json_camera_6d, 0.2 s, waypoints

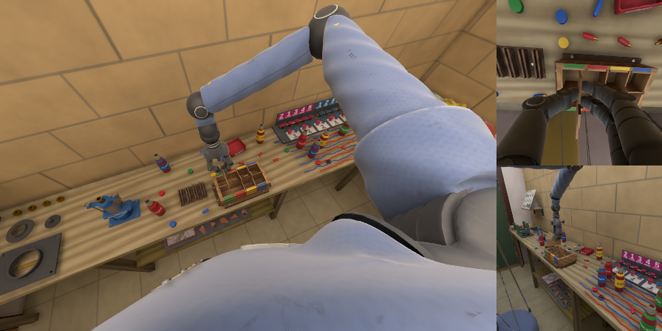R -130 19 870, 8 60 80, 92 -35 17, 0, tips 0 -10 176, 15 11 178, -15 11 178. Base. Head -15 57. Camera 1730, 0 -54 -84
{"arm": {"position": [-0.130, 0.019, 0.870], "rotation": [-0.378, -0.720, 0.582, 0.922, -0.349, 0.168], "gripper": 0.000, "thumb": [0.000, -0.010, 0.176], "index": [0.015, 0.011, 0.178], "middle": [-0.015, 0.011, 0.178]}, "base": [0.000, 0.000, 0.000], "head": [-0.260, 0.994]}

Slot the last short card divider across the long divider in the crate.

{"arm": {"position": [-0.113, 0.024, 0.883], "rotation": [-0.377, -0.713, 0.592, 0.921, -0.354, 0.160], "gripper": 0.000, "thumb": [0.000, 0.003, 0.170], "index": [0.015, 0.000, 0.173], "middle": [-0.015, 0.000, 0.173]}, "base": [0.000, 0.000, 0.000], "head": [-0.259, 0.994]}
